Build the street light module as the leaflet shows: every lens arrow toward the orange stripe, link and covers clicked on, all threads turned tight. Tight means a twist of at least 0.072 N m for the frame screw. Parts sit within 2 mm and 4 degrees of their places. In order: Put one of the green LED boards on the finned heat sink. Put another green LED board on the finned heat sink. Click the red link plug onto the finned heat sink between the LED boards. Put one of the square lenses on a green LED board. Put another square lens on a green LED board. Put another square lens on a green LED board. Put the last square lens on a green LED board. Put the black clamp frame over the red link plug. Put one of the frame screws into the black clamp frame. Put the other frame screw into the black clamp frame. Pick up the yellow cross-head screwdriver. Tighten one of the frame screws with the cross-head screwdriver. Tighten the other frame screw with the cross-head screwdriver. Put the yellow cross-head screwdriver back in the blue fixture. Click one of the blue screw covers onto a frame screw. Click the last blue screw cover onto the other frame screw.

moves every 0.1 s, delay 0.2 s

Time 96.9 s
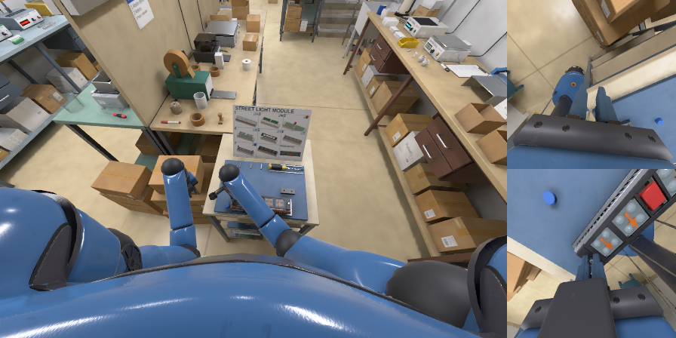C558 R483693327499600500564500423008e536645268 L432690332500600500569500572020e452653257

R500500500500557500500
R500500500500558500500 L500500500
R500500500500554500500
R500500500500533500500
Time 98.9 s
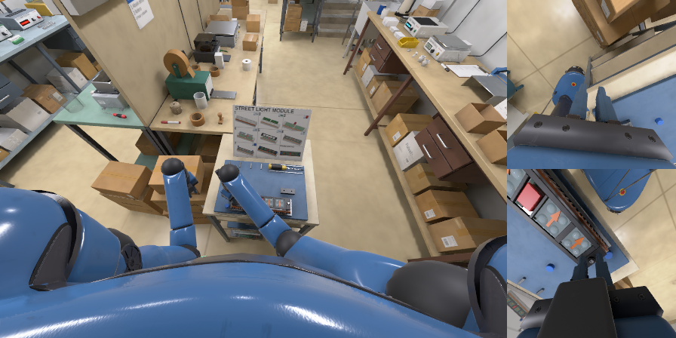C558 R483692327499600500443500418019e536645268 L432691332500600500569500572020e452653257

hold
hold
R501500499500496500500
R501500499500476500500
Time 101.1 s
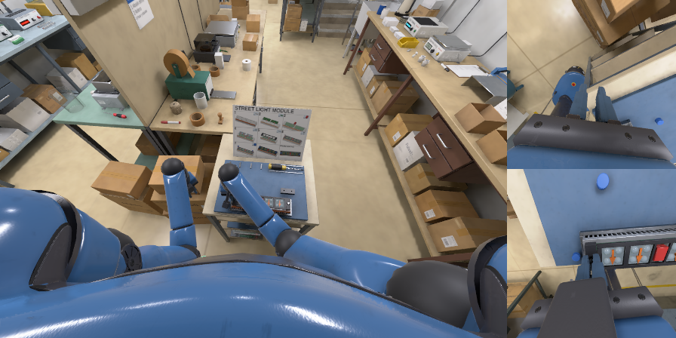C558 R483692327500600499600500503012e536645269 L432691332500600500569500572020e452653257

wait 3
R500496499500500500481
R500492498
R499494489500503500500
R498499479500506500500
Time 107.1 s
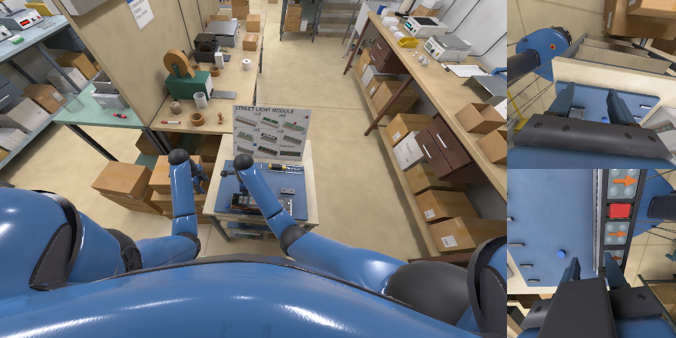C558 R497690339500600500519500402053e540645272 L447689343520598498500502600060e450651268

R531499524501450500500 L533491517482455488500
R531500524500451499500 L532489517480456489500
R532500524500451499500 L532488516477457489500
R532500525501450499500 L532487515475458489500
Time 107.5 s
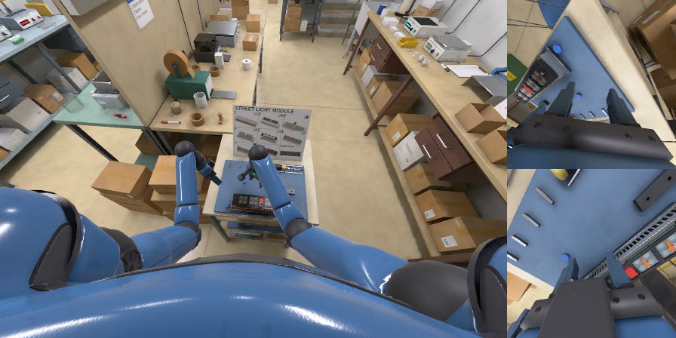C558 R511690350499600500582501442054e544643278 L462686351540592497439529574060e450649276

R532500525501449500500 L532486513473459489500
R532499525500448500500 L533484512471459489500
R533499525500448499500 L533482511468460489500
R533499525501448499500 L532481511465462489500
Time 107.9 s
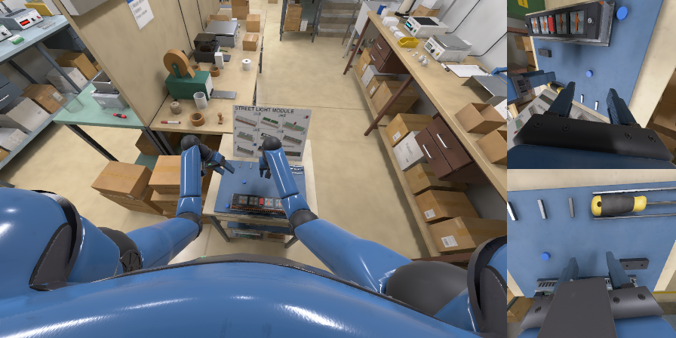C558 R525691361499600500599501515054e548640285 L476680358557582495419557508060e451646283

R533499526501447500500 L532480510463464489500
R532500525500449500500 L532478509461465489500
R527501521501457499500 L532477507460468490500
R520503515501468499500 L530478505461472491500
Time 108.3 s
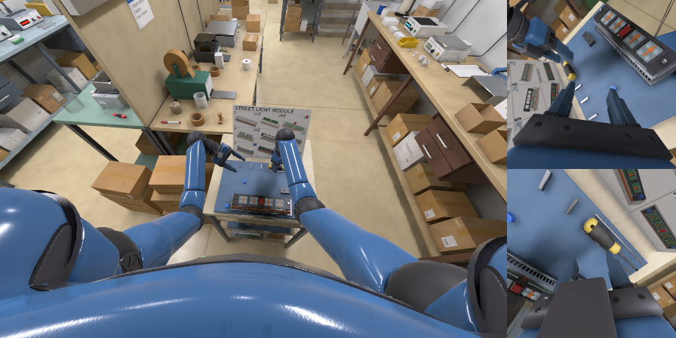C558 R540690373499600500558500582054e553635294 L490672363573568494446553435060e452644288

R512509508500481499500 L522482503469479493500
R504513503500492500500 L514487501479487495500
R500509501501498500500 L507493501489493497500
hold
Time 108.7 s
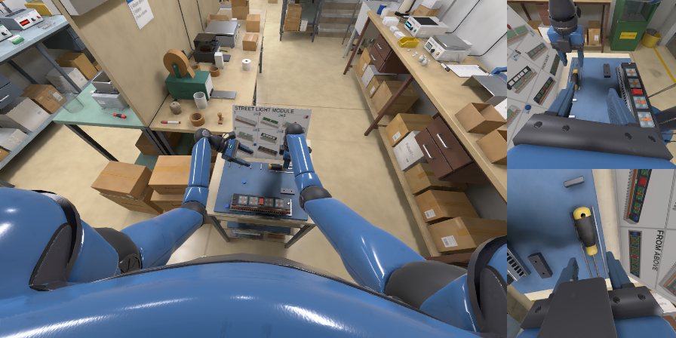C558 R549693380500600500511500599054e556629301 L503663366584553493486510402060e454643291

R500500499 L500499500
hold
hold
hold
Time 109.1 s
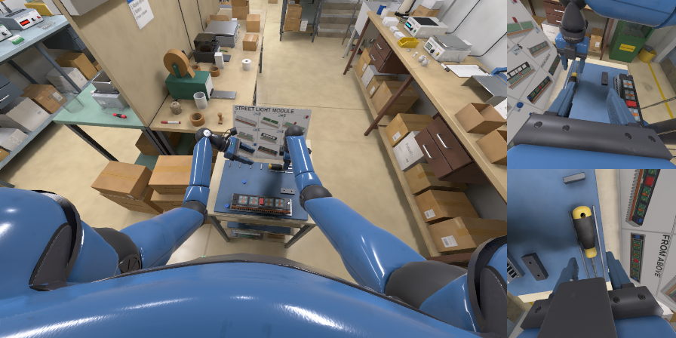C558 R549695381500600500509500600054e556629301 L505661366586550493492500400060e454643291

R500503499
R500507498
R500513498
R500517499
R500518500
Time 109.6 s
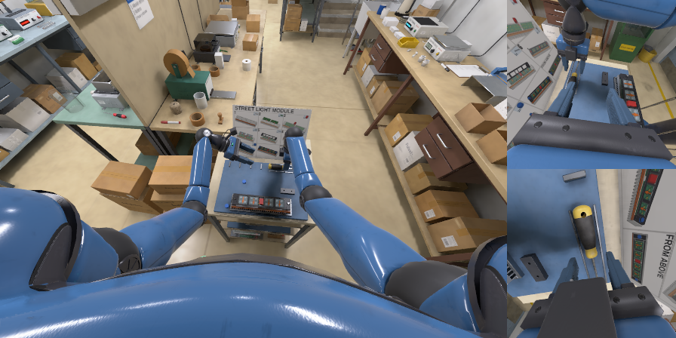C558 R549697380500600500509500600054e556629301 L505661366586550493492501400060e454643291

R500516500
R500510499
R500505500
R500502500500499500500
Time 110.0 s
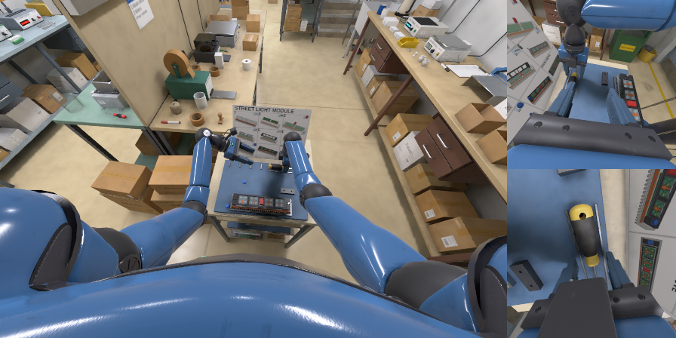C558 R549705380500600500510500600054e556628302 L505661366586550493492501400060e454643291

hold
hold
R500499500500500500460
R500499500500500500460
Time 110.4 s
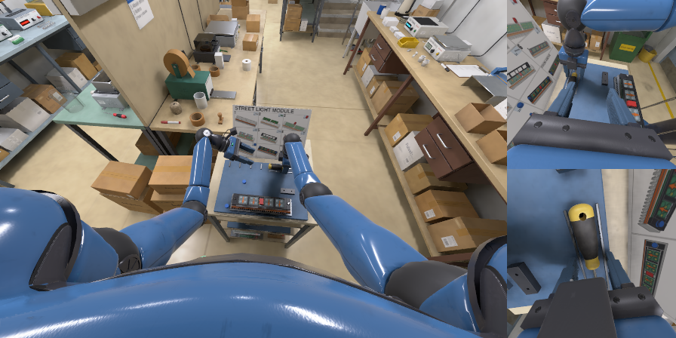C558 R549706380500600500509500600054e556628303 L505661366586550493492501400060e454643291

R500499500500501500460
R500500500500501500460
R500500499500500500463
hold
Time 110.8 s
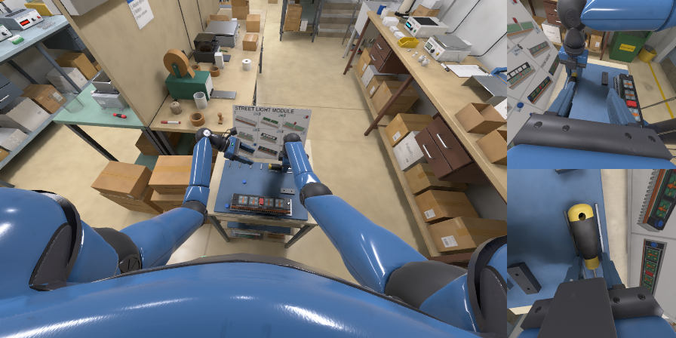C558 R549706380500600500509500600030e556628303 L505661366586550493492501400060e454643291

hold
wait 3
R499488499500500501500
R496475497500500502500
R488463492500500507500
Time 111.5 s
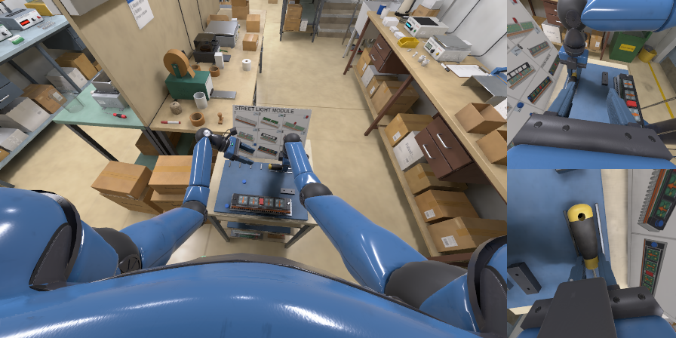C558 R549706380500600500509500600026e556628302 L505661366586550493492501400060e454643291

R478456485501500513500
R469458478502499518500
R463464474502499522500
R465470476501499521500
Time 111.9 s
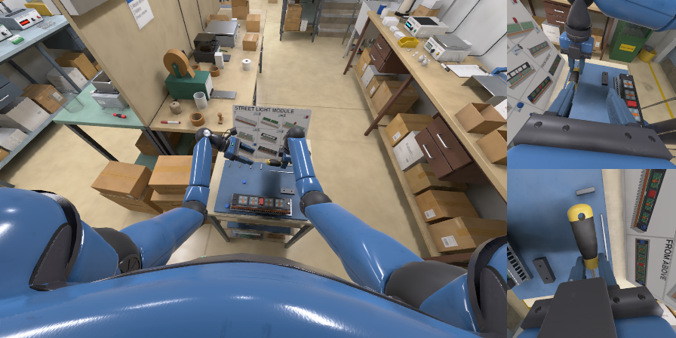C558 R544691376489599501509500600026e557634295 L505661366586550493492501400060e454643291

R472476481501499518500
R482485488500500512500 L500500500
R491493495500500506500
R496498499
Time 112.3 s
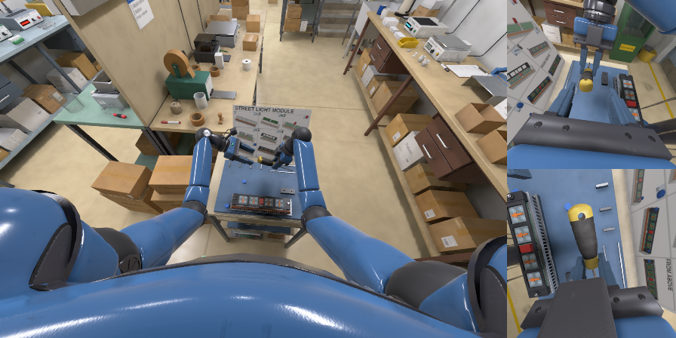C558 R530677366461592504508499600026e558641286 L505661367586550493492501400060e454643291

hold
R499499499
hold
hold
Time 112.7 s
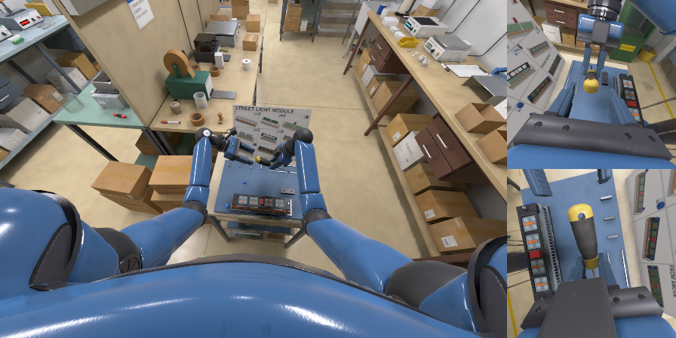C558 R528676365456590504508500600026e559641285 L505661366586550493492501400060e454643291

hold
L506504499
L513508498499499500500
L520511497
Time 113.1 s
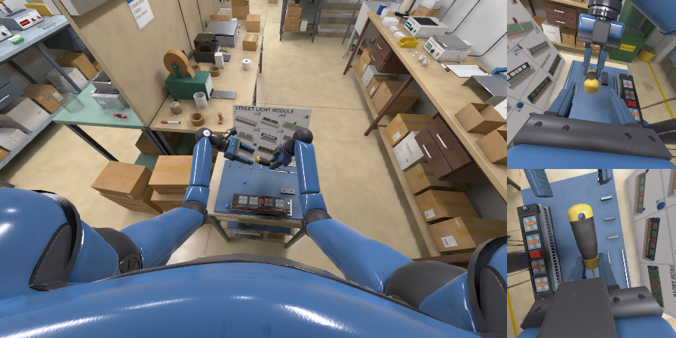C558 R527676365456590504508500600026e559641285 L505661366586550493492501400060e454643291

L524514497500500500500
L527516497
L526515497
L520512498
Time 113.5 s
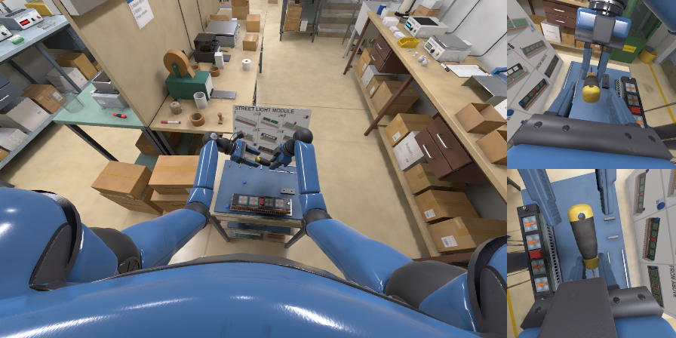C558 R527676365456590504508500600026e559641285 L513666366586550493493500400060e457643290

L514508499
L507503499
hold
hold
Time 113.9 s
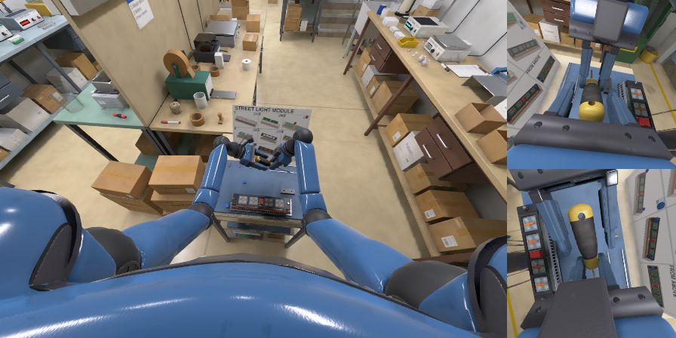C558 R527676365456590504508500600026e558641285 L522672365586550493492500400060e460643290

L500500500
L500500500500500500460
L500499500500500500460
L500499500500500500460
L500500500500500500460
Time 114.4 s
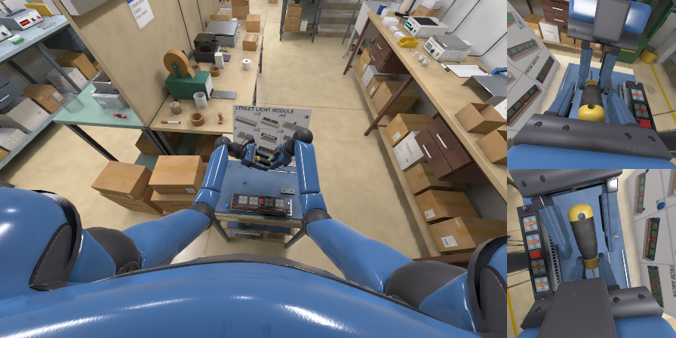C558 R527676365456590504508500600026e559641285 L523672365586550493493500400060e461643290

L500500499500500500460
hold
hold
hold
hold
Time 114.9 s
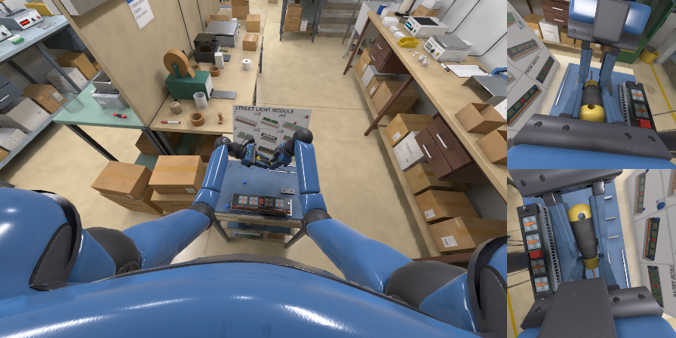C558 R527676365456590504508500600026e559641285 L523672365586550494493500400033e460643289

hold
R500500500500500500530
hold
hold
R500499500
L500499500
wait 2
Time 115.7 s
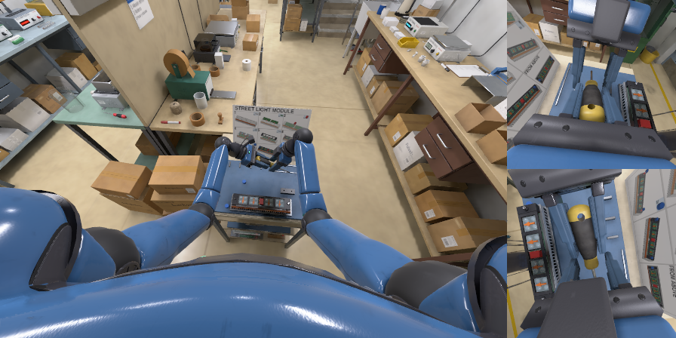C558 R527676365456590504508500600056e559641285 L523672365586550493493500400033e461643289

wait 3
R505491499
R510481499 L501498500500500501500
R515479499499501500500 L505492500498499506500
R520485497499502499500 L510485501496497513500
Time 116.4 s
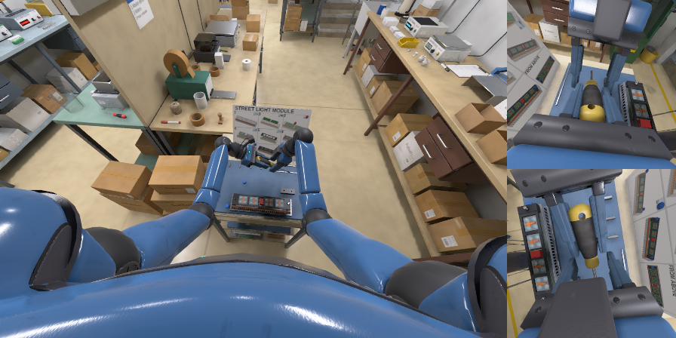C558 R528674364456590504508500600056e559641285 L523672365586550493493500400033e461643290

R529501495497505496500 L519482502494492526500
R539519492495508493500 L527482504492488538500
R549528488495511491500 L531480505492484545500
R556530484495513490500 L532477506494482546500
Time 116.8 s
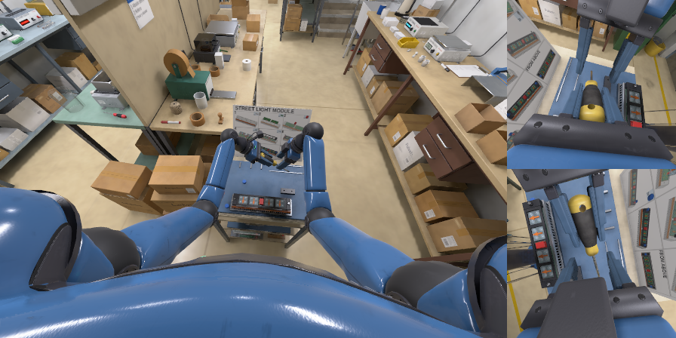C558 R538669364459591503512502599056e562641286 L528667366573568495500493400033e466641292

R559528479494514489500 L527477504498483540500
R559524474495514489500 L520481502501486531500
R557519470496514488500 L510488501501492518500
R555515466496515488500 L502494500500497507500
